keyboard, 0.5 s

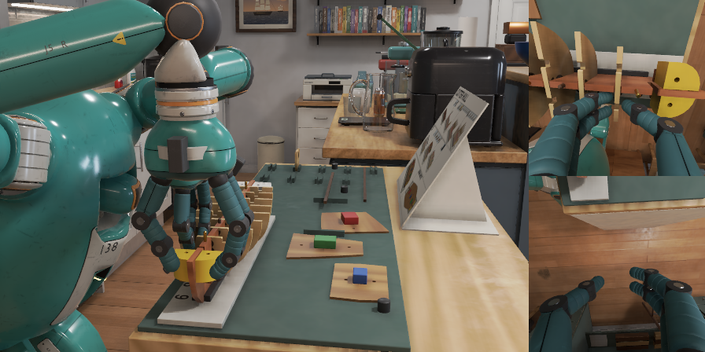R -71 218 557, 2 100 0, 99 -2 -16, 34, tips 0 -26 145, 12 25 146, -12 25 147. L -110 289 825, 1 100 7, -16 7 -98, 12, tips 0 15 145, 12 -14 146, -12 -14 146. Base. Camera 384, 0 23 97, 100 0 0

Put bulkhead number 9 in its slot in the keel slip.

R> x1 L> r13 w1 z5
